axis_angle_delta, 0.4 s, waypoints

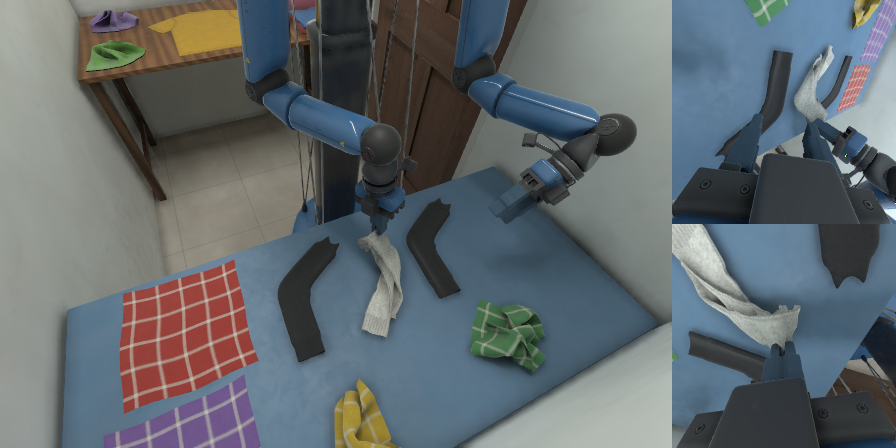R 342 -96 836, 13 7 -99, -88 -45 -14, 4. L 452 128 913, -4 -67 -74, -4 -74 67, 51. Base. Camera 718 -380 1444, -55 25 -79, 39 92 2

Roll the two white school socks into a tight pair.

right position: -2.3 0.1 -1.3; rotation: -0.10 0.26 -0.96 14.4; gripper: 0.3
left position: 0.0 0.0 0.0; rotation: 0.50 -0.69 0.51 0.2
base: 0.0 0.0 0.0
